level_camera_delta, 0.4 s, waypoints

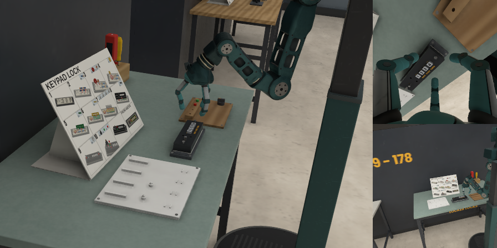R 91 645 1617, 0 100 0, 100 0 -5, 73, tips 0 -47 152, 38 22 152, -38 22 153. Base. Camera 744, 4 40 91, 100 -9 0

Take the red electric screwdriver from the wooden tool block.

R500500500500500500476t500508499i492496498m508496498 B500500500
